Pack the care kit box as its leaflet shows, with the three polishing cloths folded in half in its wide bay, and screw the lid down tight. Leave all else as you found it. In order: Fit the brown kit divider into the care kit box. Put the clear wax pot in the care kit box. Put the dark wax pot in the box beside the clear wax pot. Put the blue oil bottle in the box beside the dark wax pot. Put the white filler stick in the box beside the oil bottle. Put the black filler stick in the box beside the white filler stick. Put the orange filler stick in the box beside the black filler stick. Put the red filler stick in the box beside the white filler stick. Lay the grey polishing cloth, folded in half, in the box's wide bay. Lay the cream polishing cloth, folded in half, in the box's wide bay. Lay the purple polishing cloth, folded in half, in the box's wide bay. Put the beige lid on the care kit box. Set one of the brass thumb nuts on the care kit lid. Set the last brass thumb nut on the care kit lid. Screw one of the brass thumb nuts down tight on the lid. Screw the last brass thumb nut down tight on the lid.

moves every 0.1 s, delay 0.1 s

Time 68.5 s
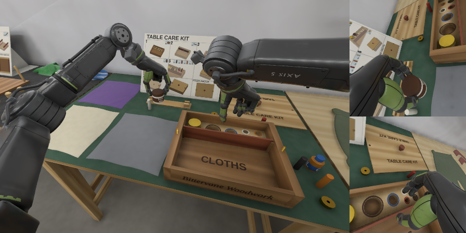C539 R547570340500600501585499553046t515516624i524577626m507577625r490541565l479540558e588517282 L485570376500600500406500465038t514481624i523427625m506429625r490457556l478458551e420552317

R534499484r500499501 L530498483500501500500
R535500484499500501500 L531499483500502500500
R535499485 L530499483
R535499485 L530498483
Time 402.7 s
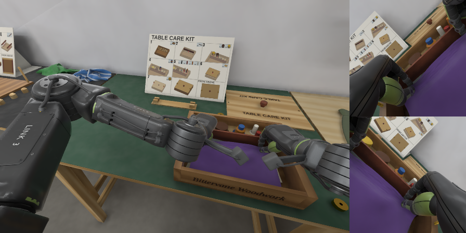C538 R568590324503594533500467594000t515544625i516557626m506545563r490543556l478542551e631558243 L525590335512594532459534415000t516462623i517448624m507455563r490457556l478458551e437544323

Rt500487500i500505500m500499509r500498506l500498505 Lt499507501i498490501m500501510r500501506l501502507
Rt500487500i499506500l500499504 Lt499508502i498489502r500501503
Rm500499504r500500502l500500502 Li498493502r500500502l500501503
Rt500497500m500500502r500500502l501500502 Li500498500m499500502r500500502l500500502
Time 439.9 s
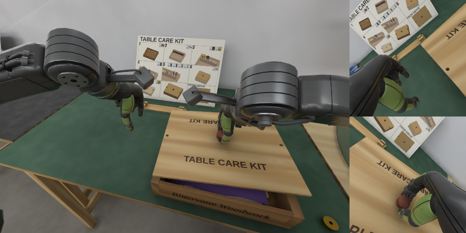C539 R537570320503600503519497598020t516527624i525564626m508559624r490543556l478542551e606532278 L475564328500600500478500403030t515484625i515422625m506456574r490460566l478461560e396535297

R502498504
R501498504
R501498504
R501498504
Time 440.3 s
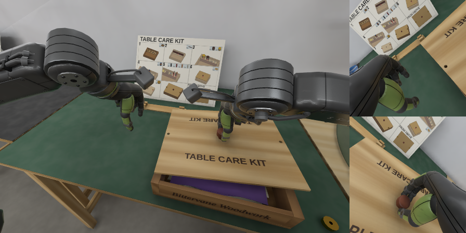C539 R537570322504600503519497598020t516527624i525564626m508559624r490543556l478542551e606532279 L475564328500600500478500403030t515484625i515422625m506456574r490460566l478461560e396535297

R501498503
R501498502
R501497501
hold
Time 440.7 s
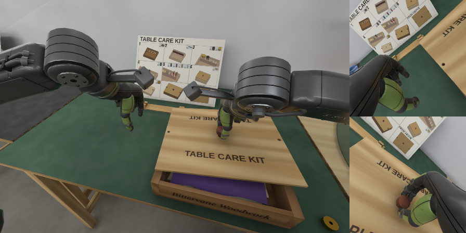C539 R538570324504600503519497598020t516527624i525564626m508559624r490543556l478542551e605532279 L475564328500600500478500403030t515484625i515422625m506456574r490460566l478461560e396535296

hold
R500498499500500499500
hold
hold
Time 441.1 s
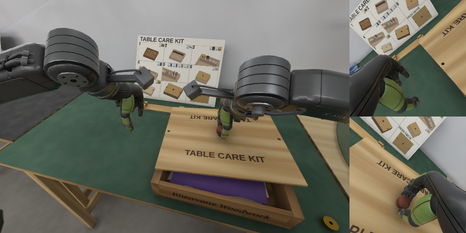C539 R538569325504600503519496598020t516527624i525564626m508559624r490543556l478542551e605532279 L475564328500600500478500403030t515484625i515422625m506456574r490460566l478461560e396535296

R501498498t502529489i497488496m497485492
R501498497501500501500t502525491i498490497m497487493
R501497496t501522493i498491497m498488494
R501496495t501520494m500491496
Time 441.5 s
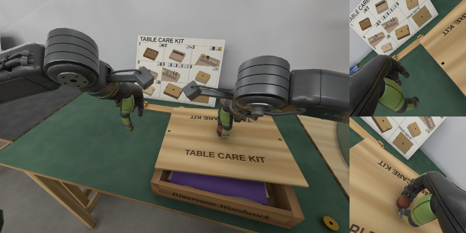C538 R535571327504600503520496598019t516527624i524564626m505558624r490543556l478542551e602533281 L472565332500600500476500403030t515484625i515422625m506456574r490460566l478461560e392536302

R501496495t500517495i498488497m501494498
R501498495t499516496i498489497m500495498
R500499494m500495498
R500499494t499515496
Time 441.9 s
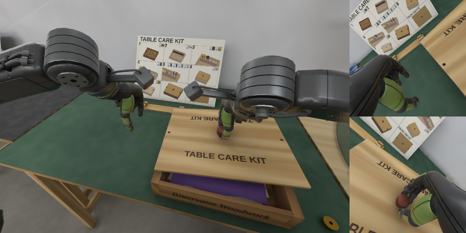C539 R538569323504600504519496598018t517527624i525565626m506557623r490543556l478542551e606531278 L475564328500600500478500403030t515484625i515422625m506456574r490460566l478461560e396535296

R500498494500500501500i498490497
R501498494m500495498
R501499494
R501499495t500514496m500496498
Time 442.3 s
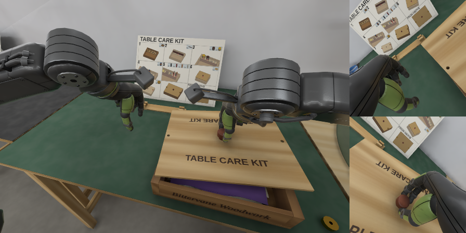C539 R538569320503600504519496598018t515528624i525565626m505557624r490543556l478542551e607531278 L475564328500600500478500403030t515484625i515422625m506456574r490460566l478461560e396535296

R500499495
R500498495
R500498496
R501498497
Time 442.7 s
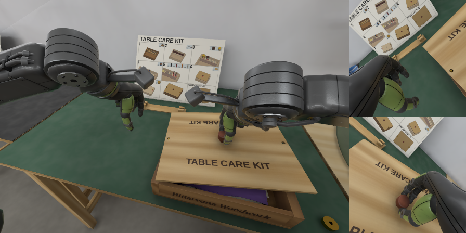C539 R538569319503600503519496598018t515528624i525565626m505557624r490543556l478542551e607531278 L475564328500600500478500403030t515484625i515422625m506456574r490460566l478461560e396535297

hold
hold
hold
Rt504510497i498490497m500497500
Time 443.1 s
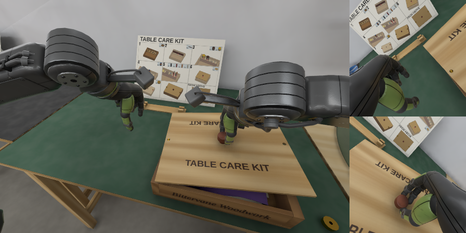C539 R538569318503600503519496598013t513531623i525564626m505554622r490543556l478542551e607531277 L475564328500600500478500403030t515484625i515422625m506456574r490460566l478461560e396535297

R500500499t502504499
Rt501502500
Rt499493504i501502502m501501503r500498510l501497509
Rt499494504m501501503
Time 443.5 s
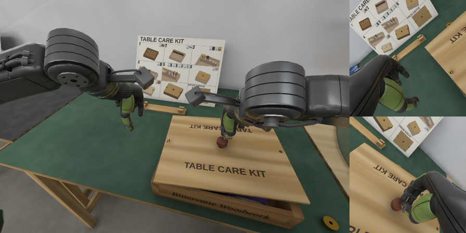C539 R538569318503600503519496598000t516542620i523554623m505551622r490543556l478542551e607531278 L475564328500600500478500403030t515484625i515422625m506456574r490460566l478461560e396535297

Rt499497503i501501502m501499502
Rt500503501i500497501l500500502
Rt500492500i500509500m500513500
Rt500480500i500519500m500521500
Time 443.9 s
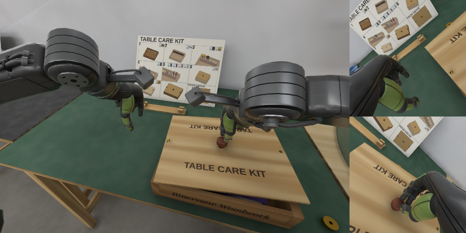C539 R538569318503600503519496598002t515537624i524556626m507551625r490540566l479539560e607531278 L475564328500600500478500403030t515484625i515422625m506456574r490460566l478461560e396535297

R500499499i500519500
R499500498499500501500i500513500m500515500
R498501498498500501500
hold
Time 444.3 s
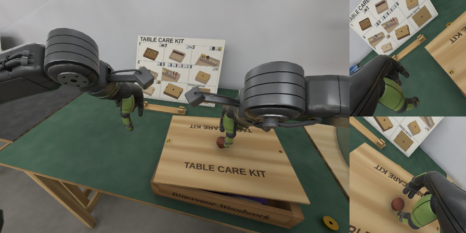C539 R538569318503600503519497598040t515519624i524574626m507572625r490541566l479539560e607531278 L475564328500600500478500403030t515484625i515422625m506456574r490460566l478461560e396535297

R499501498499500500500i500501500
R499501498498500500500
R499502498
R499503498
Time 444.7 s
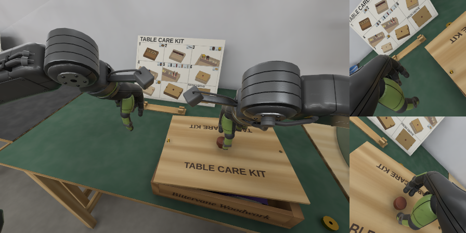C539 R537570318502600500519500598045t515517624i524576625m507577625r490541566l479539560e606532278 L475564328500600500478500403030t515484625i515422625m506456574r490460566l478461560e396535297

R500503498
R500503498500500501500
R501504498
R501503498
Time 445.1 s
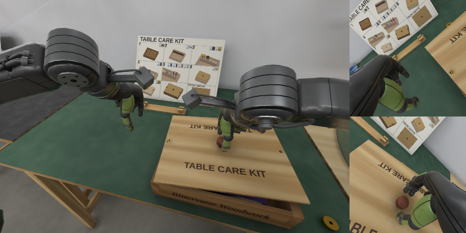C539 R536572317502600499519500598045t515517624i524576625m507577625r490541566l479539560e606533279 L475564328500600500478500403030t515484625i515422625m506456574r490460566l478461560e396535297

R500502499
R500501499
R500501499
R501500499
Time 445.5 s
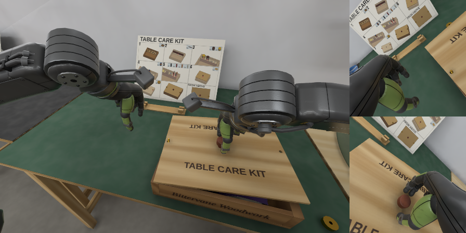C539 R536573317502600499519500598045t515517624i524576625m507577625r490541566l479539560e606533279 L475564328500600500478500403030t515484625i515422625m506456574r490460566l478461560e396535297

hold
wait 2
R500499498
R500499496
R500499495
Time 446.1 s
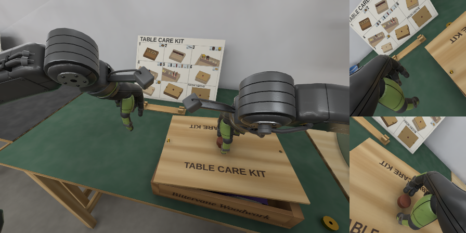C539 R536574317501600499519500598045t515517624i524576625m507577625r490541566l479539560e606534279 L475564328500600500478500403030t515484625i515422625m506456574r490460566l478461560e396535297

R500499495
R500499495
R500499496
R500499496
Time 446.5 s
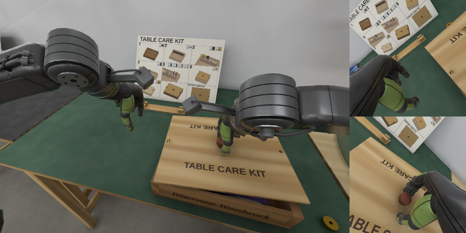C539 R536574315501600500519500598045t515517624i524577626m507577625r490541566l479539560e606533279 L475564328500600500478500403030t515484625i515422625m506456574r490460566l478461560e396535297

R500499496
R500499496
hold
R500499497i500498500
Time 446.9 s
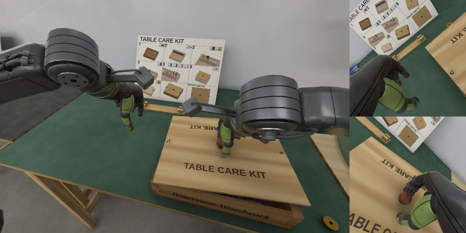C539 R536574314502600500519500598046t515517624i524578626m507577625r490541566l479539560e606533279 L475564328500600500478500403030t515484625i515422625m506456574r490460566l478461560e396535297

R500499496
R500499496i499497499
R501499496
R501499496
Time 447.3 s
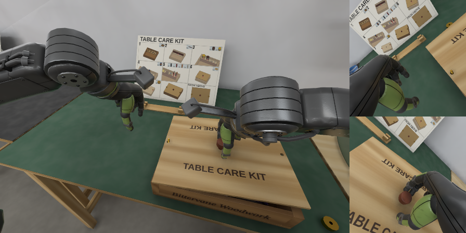C539 R536574313502600500519500598046t515517624i524578626m507577625r490541566l479539560e606533279 L475564328500600500478500403030t515484625i515422625m506456574r490460566l478461560e396535297

R500499496i500497500
hold
Ri500500501
hold
